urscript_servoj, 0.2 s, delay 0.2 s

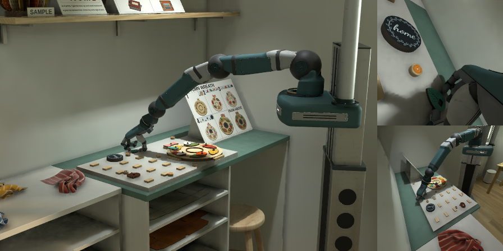R joints 21 88 43 11 -16, 761 -261 15, -3 -17 -99, 99 -14 0, 24, tips 16 20 106, 16 74 107, 6 44 74. Torso joints 767. Base. Camera 250 1897 676, 12 -96 -24, -99 -12 0
servoj([0.3634, 1.5343, 0.7469, 0.1983, -0.2819])
rq_move(192)
set_thumb([0.016, 0.020, 0.106])
set_index([0.016, 0.074, 0.107])
set_middle([0.006, 0.044, 0.074])
set_torso([0.767])
set_base([0.000, 0.000, 0.0000])

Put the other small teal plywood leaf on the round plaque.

servoj([0.3635, 1.5357, 0.7463, 0.1989, -0.2829])
rq_move(214)
set_thumb([0.017, 0.026, 0.106])
set_index([0.017, 0.068, 0.107])
set_middle([0.006, 0.043, 0.073])
set_base([0.000, 0.000, -0.0004])
